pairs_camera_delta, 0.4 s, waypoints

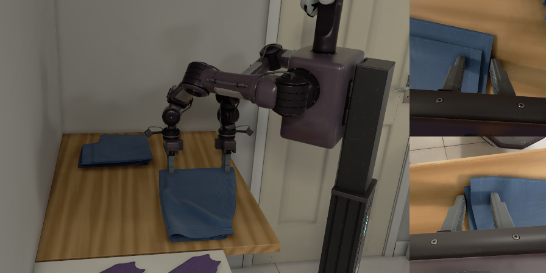R 81 119 1870, -3 97 26, 19 26 -95, 35. L -131 123 1829, -4 97 26, -18 -26 95, 35. Base. Camera 813, 6 -93 -37

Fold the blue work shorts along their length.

R: position x=+2 y=+5 z=-7 rotation rx=-2.4 ry=+0.0 rz=-0.2 grip=-12 | L: position x=+2 y=+6 z=-8 rotation rx=-2.5 ry=+0.0 rz=-0.4 grip=-11
